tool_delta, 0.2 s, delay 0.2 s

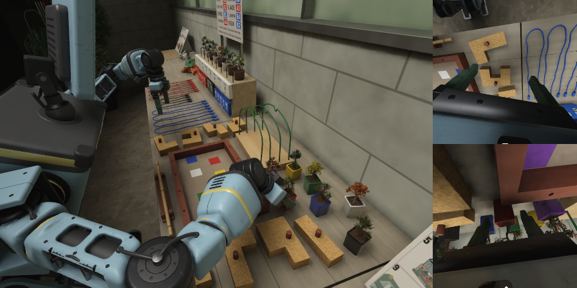R 168 546 490, 58 76 29, -45 0 90, 64. L -277 411 951, 1 100 -1, 6 1 100, 110. Base. Camera 601, -4 56 83, 100 8 0

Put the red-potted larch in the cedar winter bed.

R500501500500500500460 L500500500 B500500500
